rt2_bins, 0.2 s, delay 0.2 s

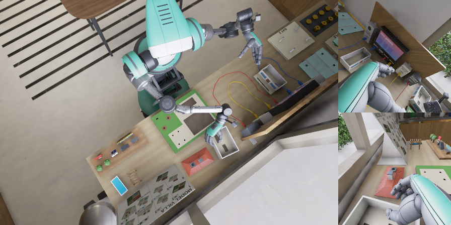R 703 -47 86, 63 -12 -76, -18 -98 0, 31, tips 15 24 124, 21 70 125, 4 70 125, -12 70 122, -28 72 109. L 445 313 335, 55 -72 -43, -67 -68 29, 96, tips 15 12 123, 21 -106 124, 4 -106 125, -13 -107 122, -28 -104 102. Base. Camera 640 -355 1261, -21 15 -97, 57 82 1

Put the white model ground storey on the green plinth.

0 131 127 118 129 129 128 172 128 128 128 128 128 128 128 128 128 128 128 128 128 128 128 128 128 128 128 128 128 0 128 128 128 128 128 128 128 128 128 128 128 128 128 128 128 128 128 128
